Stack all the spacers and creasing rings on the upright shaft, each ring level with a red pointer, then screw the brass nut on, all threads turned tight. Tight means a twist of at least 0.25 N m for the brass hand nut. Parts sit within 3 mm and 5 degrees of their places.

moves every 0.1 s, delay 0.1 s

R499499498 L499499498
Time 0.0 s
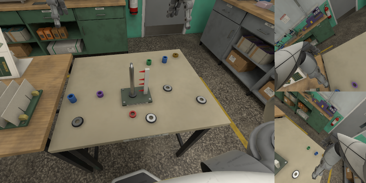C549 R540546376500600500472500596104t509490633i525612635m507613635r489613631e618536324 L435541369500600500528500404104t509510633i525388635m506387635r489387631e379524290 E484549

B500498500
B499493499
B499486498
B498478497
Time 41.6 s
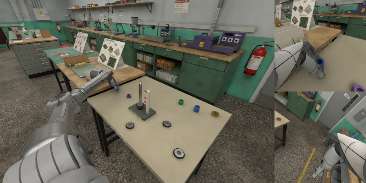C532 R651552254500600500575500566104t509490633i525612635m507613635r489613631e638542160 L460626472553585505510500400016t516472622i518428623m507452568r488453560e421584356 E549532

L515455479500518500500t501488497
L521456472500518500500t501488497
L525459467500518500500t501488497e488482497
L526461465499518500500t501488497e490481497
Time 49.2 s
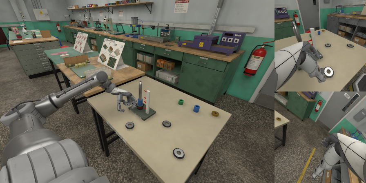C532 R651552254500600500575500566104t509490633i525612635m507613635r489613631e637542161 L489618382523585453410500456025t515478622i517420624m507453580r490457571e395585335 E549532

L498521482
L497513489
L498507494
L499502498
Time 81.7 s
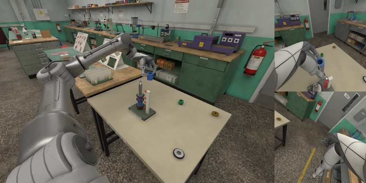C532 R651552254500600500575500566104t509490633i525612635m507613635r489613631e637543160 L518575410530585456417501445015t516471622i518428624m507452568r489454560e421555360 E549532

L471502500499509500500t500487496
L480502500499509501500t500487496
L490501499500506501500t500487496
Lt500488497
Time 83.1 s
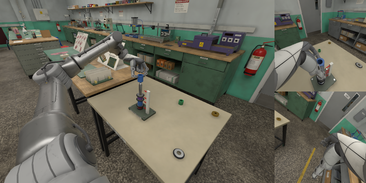C532 R651552254500600500575500566104t509490633i525612635m507613635r489613631e637543160 L506578411523585452410499456015t516471622i518428624m507452568r489454560e419556358 E549532

L500520498t500487496e499507499
L500524498t500487496
L499527498t500488496
L499529498t500488497
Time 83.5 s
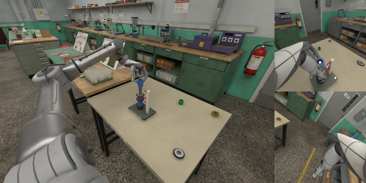C532 R651552254500600500575500566104t509490633i525612635m507613635r489613631e637542160 L506587411523585452410499456015t516471622i518428624m507452568r489454560e417558358 E549532

L499526499t500488497
L499520499t500488497
L499512499t500488497
L500506499t500488497
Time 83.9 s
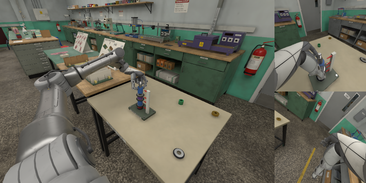C532 R651552254500600500575500566104t509490633i525612635m507613635r489613631e637542160 L506598411523585452410499456015t516471622i518428624m507452568r489454560e417564357 E549532

L500503499t500494499i501507498
L499501499t500499500i500501500
L499500498t500501500i500499500
hold
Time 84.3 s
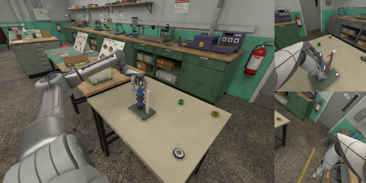C532 R651552254500600500575500566104t509490633i525612635m507613635r489613631e637542160 L506601411523585452410499456016t516472622i517427624m507452568r489454560e417565357 E549532

Lt500501500i500499500
Lt500501500
Lt499505500i499495500m500500501r500500501
Lt499506500i499493499m500501506r500502505
Lt499504500i499495499m500502508r500503507
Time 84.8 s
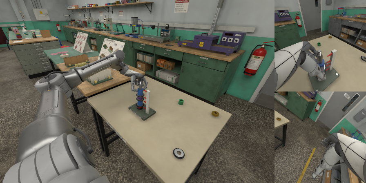C532 R651552254500600500575500566104t509490633i525612635m507613635r489613631e637542160 L506601411523585452410499456022t515475622i517423624m507452568r489454560e417565357 E549532

L500498498m500502508r500503507
Li500501500m500500506r500501506
Lm500499504r500500504
Lm500499503
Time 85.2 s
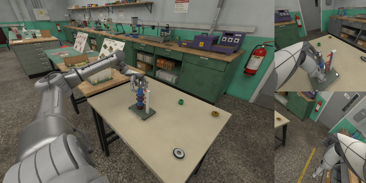C532 R651552254500600500575500566104t509490633i525612635m507613635r489613631e637542160 L506601410523585452410499456025t515478622i517420623m507453578r489457570e417565357 E549532

hold
L500497499r500500501
L498490501
L497481504
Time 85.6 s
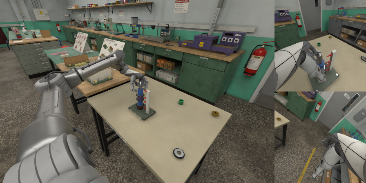C532 R651552254500600500575500566104t509490633i525612635m507613635r489613631e637542160 L506599411523585452410499456025t515478622i517420623m507453580r489457571e417565357 E549532

L496468506
L497458505
Re501501503 L499451500e507479504
L504451491e504477502
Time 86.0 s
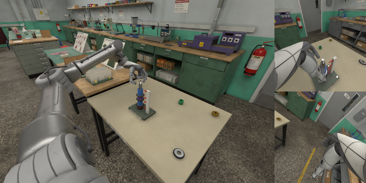C532 R651552254500600500575500566104t509490633i525612635m507613635r489613631e638543160 L505583413523585452410499456025t515478622i517420623m507453580r489457571e419558359 E549532

L512464475e495479496
L520481460500501499500
L524496453499504499500
L525505452499506500500
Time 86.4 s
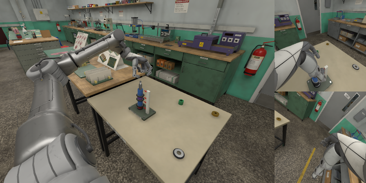C532 R651552254500600500575500566104t509490633i525612635m507613635r489613631e638543161 L511574402522585452409500457025t515478622i517420623m507453580r489457571e416551357 E549532

L525514453500507500500
L525520454500508499500
L523525456499508499500
L522528458499508499500e505515504
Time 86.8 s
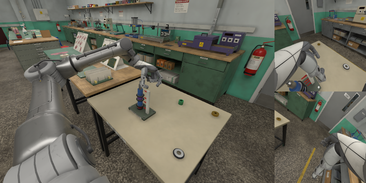C532 R651552254500600500575500566104t509490633i525612635m507613635r489613631e638543161 L522581382516585450405499468025t515478622i517420623m507453580r489457571e415552356 E549532

L521531460500508499500e507519506
L521532460500508499500e509524507
Re500500500 L521533461500507499500
L521534461500507499500
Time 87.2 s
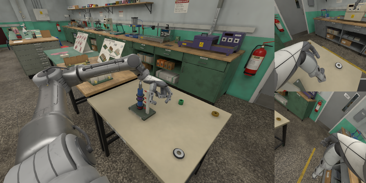C532 R651552254500600500575500566104t509490633i525612635m507613635r489613631e638542161 L531593365511585448402499479025t515478622i517420623m507453580r489457571e417558358 E549532

L521532461500508499500
L521534461499508499500
L521534462500507499500
L520535463500507499500
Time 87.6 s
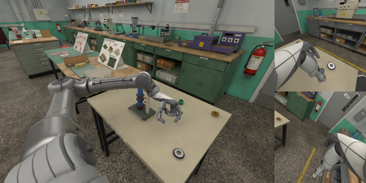C532 R651552254500600500575500566104t509490633i525612635m507613635r489613631e637542160 L540609349505584447400500490025t515478622i517420623m507453580r489457571e424571361 E549532

L517534467500507499500
L514532473500507500500
L510524480500508500500
L507516487501507499500
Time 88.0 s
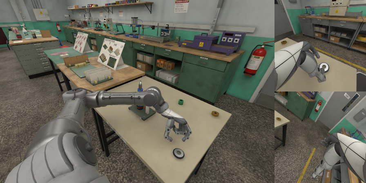C532 R651552254500600500575500566104t509490633i525612635m507613635r489613631e637542161 L546623336499584446400499502025t515478622i517420623m507453580r489457571e433585362 E549532

L503509493501504499500
L500505497
hold
L499500500
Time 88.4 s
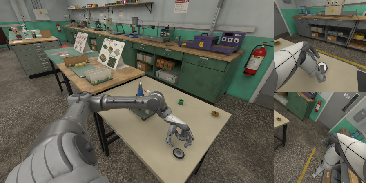C532 R651552254500600500575500566104t509490633i525612635m507613635r489613631e637542160 L548627334497585447400500507025t515478622i517420623m507453580r489457571e436589362 E549532

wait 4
L499499500
hold
hold
hold
L502507495
L504515492
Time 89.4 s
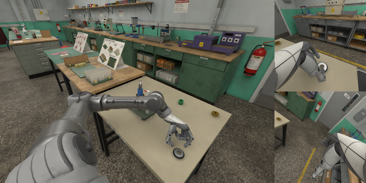C532 R651552254500600500575500566104t509490633i525612635m507613635r489613631e637542160 L548627334497585447400500507025t515478622i517420623m507453580r489457571e436589362 E549532

L503517493
L501514497500500500500
L499511499
L499507500t500498500i500502500
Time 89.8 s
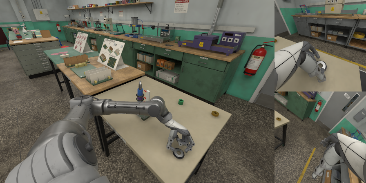C532 R651552254500600500575500566104t509490633i525612635m507613635r489613631e637542160 L549634332496585447400500507025t515478622i517420623m507453580r489457571e437594360 E549532

L499504500t501495500i501505500
L499502499
Lt501495500i501505500
Lt500498500i500502500
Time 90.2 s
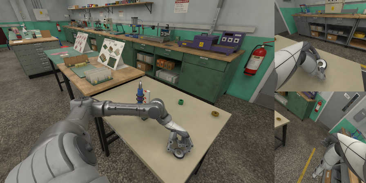C532 R651552254500600500575500566104t509490633i525612635m507613635r489613631e637542160 L549636332496585447400500507020t515475622i517424623m507453580r489457571e437595360 E549532

Lt500495498i500505498m500500499r500500499
Lt501489497i502511496m500500497r500500497
Lt501484495i502515494
Lt501485496m500500497r500500497
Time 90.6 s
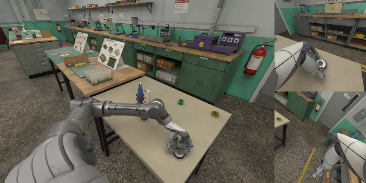C532 R651552254500600500575500566104t509490633i525612635m507613635r489613631e637542160 L549636332496585447400500507020t516475622i517425624m507453578r489457569e437595360 E549532

Lt501484496m500500497r500500497
L500497500t501484496m500500497r500500497
L499492500t501484496m500500497r500500497
L498483501500498500500t501484495m500500497r500499497
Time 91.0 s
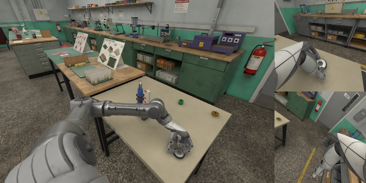C532 R651552254500600500575500566104t509490633i525612635m507613635r489613631e637542160 L549635332496585447400500507019t516474623i517425624m507453574r489457566e437595360 E549532

L497474503500496500500t501484495m500500497r500499497
L493465511500494500500t501484495m500500497r500499497
L489460519500494500500t501484495i503516494m500500497
L484460527500494500500t501484495m500500497r500499498
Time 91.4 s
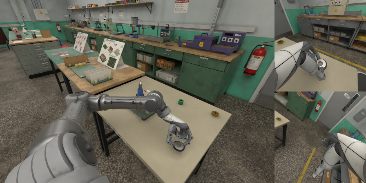C532 R651552254500600500575500566104t509490633i525612635m507613635r489613631e637542160 L546621337501585447400500499019t516474623i517425624m507453570r489455562e433585362 E549532

L480462534500494500500t501484495m500499498
L478465538500494500500t501484495r500498499
L477467539499494501500t501484495m500499499
L477467540499494501500t501484495
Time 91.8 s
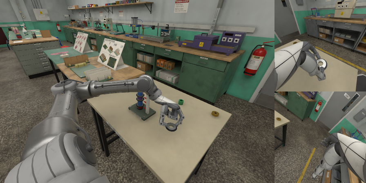C532 R651552254500600500575500566104t509490633i525612635m507613635r489613631e637542160 L539608350505585447400500491020t516474622i518425624m507452568r489454560e426574361 E549532

L477468541500494500500t501484496
L477468540500493500500t501485496
L476468539500494501500t501485496
L476468540500494501500t501485495
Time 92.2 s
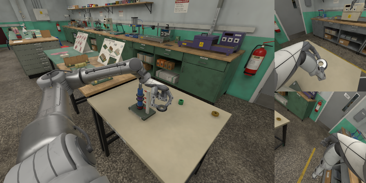C532 R651552254500600500575500566104t509490633i525612635m507613635r489613631e637542160 L530594368510585448402500481020t516474623i518425624m507451568r489453560e419562359 E549532

L476469541500494500500t501485495
L476472541500494500500t501485495
L475476543500493501500t501485495
L474483545500493501500t501485496
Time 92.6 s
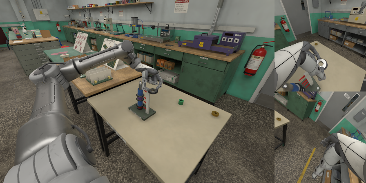C532 R651552254500600500575500566104t509490633i525612635m507613635r489613631e637542160 L520582386515584449404500472020t516474622i518425624m507451568r489453560e416555357 E549532

L473489546500494500500t501485496
L476496542501494500500t501485496
L480502535501494501500t501485495e508503505
L485503525500494501500t501485495e506500504
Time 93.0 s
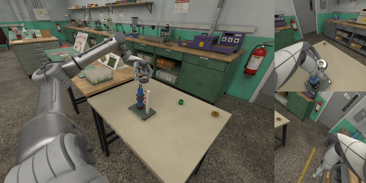C532 R651552254500600500575500566104t509490633i525612635m507613635r489613631e637542160 L509578406521584451408500462020t516474623i518425624m507451568r489453560e419555358 E549532

L489502516500494501500t501485495
L494501508501496501500t501485496
Lt501485496
Lt501485496
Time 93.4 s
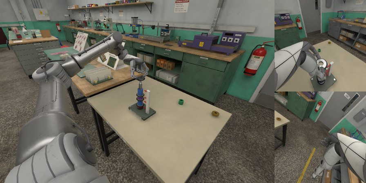C532 R651552254500600500575500566104t509490633i525612635m507613635r489613631e637542160 L506579411523585452410500457020t516474622i518425624m507451568r489453560e419554358 E549532

Lt501485495
Lt501485495
Lt501485495
Lt501485496i502515494
L500498497t501485496
Lt501485496
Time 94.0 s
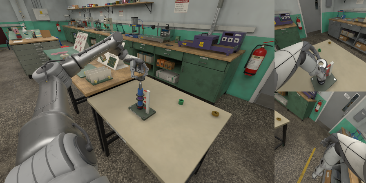C532 R651552254500600500575500566104t509490633i525612635m507613635r489613631e637542160 L506579411523585452410499457020t516474622i518425624m507451568r489453560e419554358 E549532

Lt501485495
Lt501485495
Lt501485495
L499500499t501485496
L499502500500499499500t501485496
L499505500t501485496
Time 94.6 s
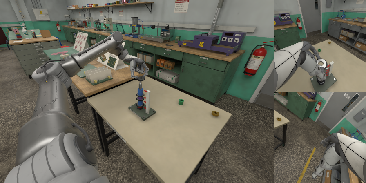C532 R651552254500600500575500566104t509490633i525612635m507613635r489613631e637542160 L506579411523585452410499457020t516474622i517425624m507451568r489453560e418554358 E549532

L499509499t501485495
L499513499t501485495
L499516499t501485495
L499520498t501485496
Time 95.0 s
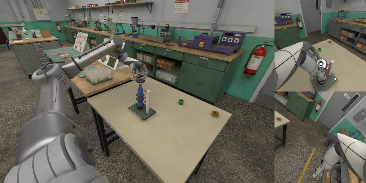C532 R651552254500600500575500566104t509490633i525612635m507613635r489613631e637542160 L506584411524584452410500456020t516474622i517425624m507451568r489453560e418557358 E549532

L499525498t501485496
L500522499t501485496
L500513499t501485496
L500504498t500492498i501508497
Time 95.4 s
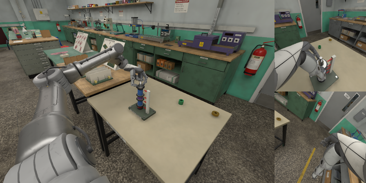C532 R651552254500600500575500566104t509490633i525612635m507613635r489613631e637542160 L506593411524584452410500456019t516474623i517425623m507451568r489453560e417561358 E549532

L500501498t500500499i500499500
Lt500501500
Li500499500
Lt500502500i500498500
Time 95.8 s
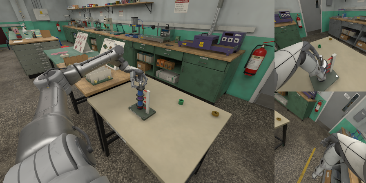C532 R651552254500600500575500566104t509490633i525612635m507613635r489613631e637542160 L506595411524585452410500456020t516474622i517424623m507451568r489453560e417562358 E549532

Lt499504500i499496500m500501505r500502504
Lm500502508r500503507
Lm500501509r500503507
L498494500501496500500m500500507r500501506
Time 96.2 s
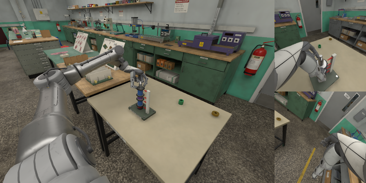C532 R651552254500600500575500566104t509490633i525612635m507613635r489613631e637542160 L506595411524585452410500456025t515478622i517421624m507453574r489456565e417562358 E549532

L496487502501489500500m500500505r500500504
L495475503500484500500r500500503
L494464505500483500500
L500459505500483500500e492459489
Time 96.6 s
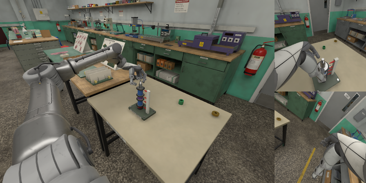C532 R651552254500600500575500566104t509490633i525612635m507613635r489613631e638542160 L505588413531585457419500441025t515478622i517420624m507453580r489457571e413555355 E549532

L512460503500482500500
L526470501500482500500
L539487499500483500500
L547503499501483500500
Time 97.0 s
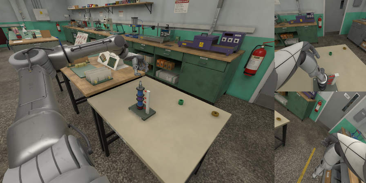C532 R651552254500600500575500566104t509490633i525612635m507613635r489613631e638542161 L513574416541585466437499422025t515479622i517420624m507453580r489457571e412540352 E549532

L549513500501482500500
L547520500501482499500
L544525501501482499500
L542530502501482499500
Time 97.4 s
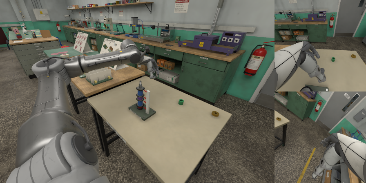C532 R651552254500600500575500566104t509490633i525612635m507613635r489613631e637542160 L535582417548585479462499407025t515478622i517420624m507453580r489457571e423554361 E549532

L541532504501482499500
L540534504501483500500
L539534504501483500500
L539534504501482500500
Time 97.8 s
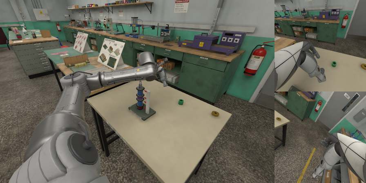C532 R651552254500600500575500566104t509490633i525612635m507613635r489613631e637542160 L551596420552585492487499401025t515478622i517420624m507453580r489457571e439571367 E549532

L540534503501482500500
L539535503501482500500
L538537503501482500500
L535536503501482501500
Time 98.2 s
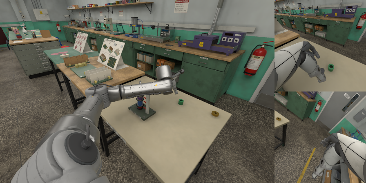C532 R651552254500600500575500566104t509490633i525612635m507613635r489613631e637542160 L566609422553585504510499400025t515479622i517420624m507453580r489457571e455583368 E549532

L531534502501482501500
L524529501501482500500
L518523500501482500500
L511514499501486501500
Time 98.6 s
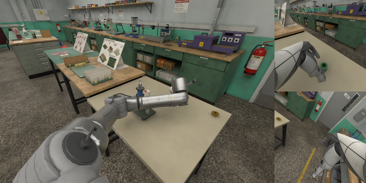C532 R650552253500600500575500566104t509490633i525612635m507613635r489613631e637542160 L577623425550585518535499406025t515478622i517420624m507453580r489457571e475595365 E549532

L505506498501493501500
L501501498e507499499
Le503497501
hold
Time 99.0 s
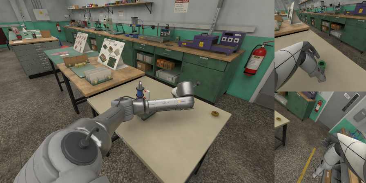C532 R650552253500600500575500566104t509490633i525612635m507613635r489613631e637542160 L579626425547585523544500410025t515479622i517420624m507453580r489457571e483597363 E549532

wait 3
L499499500
hold
L499499500
hold
hold
L501507505
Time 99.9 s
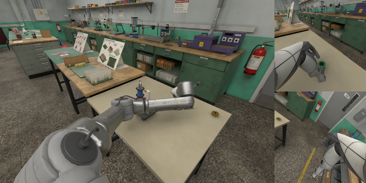C532 R650552253500600500575500566104t509490633i525612635m507613635r489613631e637542160 L579625425547585523544500410025t515479622i517420624m507453580r489457571e483597363 E549532

L504514510501500499500
L503516507
L500515502
L499511499
